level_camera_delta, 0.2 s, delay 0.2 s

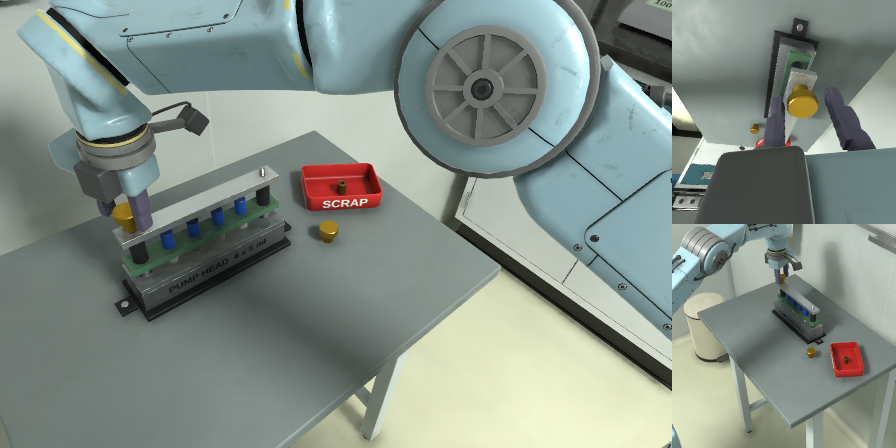R -189 375 381, 0 100 0, -91 0 41, 41. Camera 527, 6 69 72, 100 -8 0

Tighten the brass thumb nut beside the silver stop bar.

R497499511500421500482
